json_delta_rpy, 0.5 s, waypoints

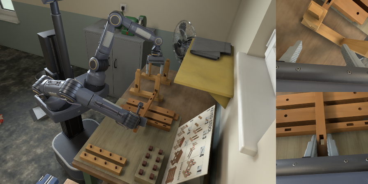R 563 107 91, -25 68 -68, 94 35 0, 20. L 387 442 194, 21 -26 -94, -65 -76 6, 90. Base. Camera 1048 -513 928, -50 60 -62, 74 67 5

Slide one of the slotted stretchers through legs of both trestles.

{"right": {"position": {"x": -0.1, "y": -0.1, "z": 0.3}, "rotation": {"roll": 0.3, "pitch": 0.1, "yaw": 0.0}, "grip": 0.00}, "left": {"position": {"x": -25.4, "y": -6.9, "z": -110.0}, "rotation": {"roll": -1.1, "pitch": -6.3, "yaw": -27.6}}, "base": {"forward": 0.0, "left": 0.1, "turn_left": 0.0}}
